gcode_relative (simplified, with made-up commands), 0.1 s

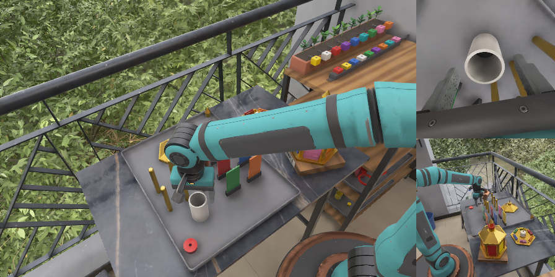R 419 386 820, 0 0 -100, 50 86 0, 76. Camera 5 480 1479, 67 -24 -71, -40 -91 -8

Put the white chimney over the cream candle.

G91 G1 X0.1 Y0.0 Z-1.0
